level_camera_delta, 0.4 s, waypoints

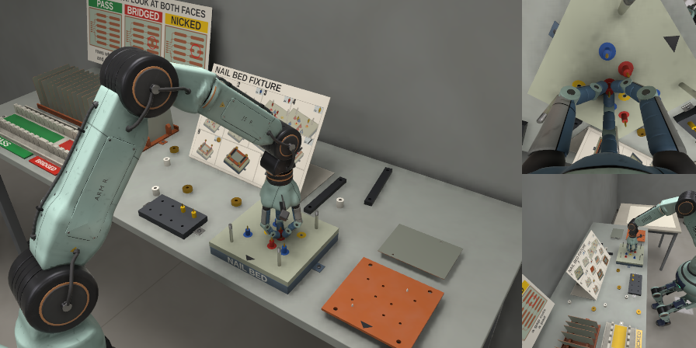R 18 794 924, 0 100 -2, -90 1 44, 5, tips 0 -11 146, 10 5 146, -9 5 146. Base. Camera 853, -2 56 83, 100 4 0

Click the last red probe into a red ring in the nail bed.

R499512500500500500498t500515491i481489487m520488486
